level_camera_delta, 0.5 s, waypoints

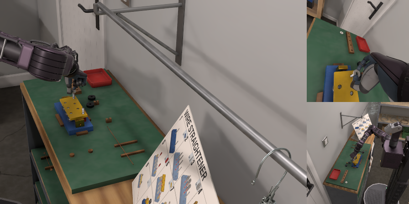R -268 748 1445, -3 100 -1, 27 2 96, 8, tips 15 24 90, 15 52 92, 5 38 54, -8 35 48, -18 35 44. Base. Camera 841, 1 47 88, 100 -3 0

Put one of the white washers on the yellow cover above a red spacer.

R500511501500500501492t500503499i501496498m500500500r500500500l500500500 B500500500
